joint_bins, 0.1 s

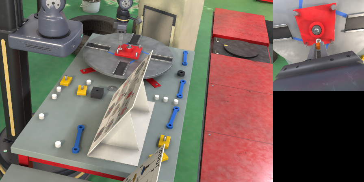R joints -23 39 112 1 29 13, 372 138 108, -1 0 -100, 16 -99 0, 15. Torso joints 584. Base. Camera 710 -1619 1011, -11 82 -56, 98 19 9

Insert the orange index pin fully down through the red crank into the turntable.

128 129 128 128 127 128 1 128 128 128 128
